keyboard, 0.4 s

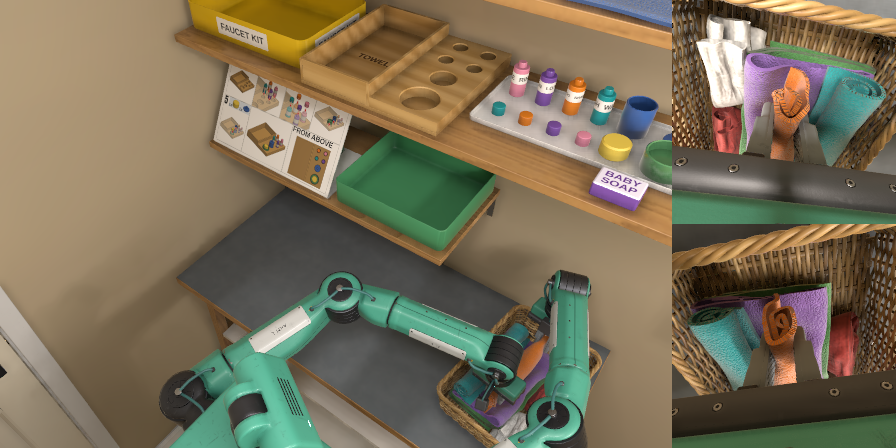R 486 1266 792, -11 99 -11, 69 0 -72, 18. L 338 1260 651, 11 99 10, -69 1 72, 19. Base. Camera 1362, -3 71 70, 100 4 0

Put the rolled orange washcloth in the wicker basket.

R> a1 f7 w1 x2 L> d1 f7 x2
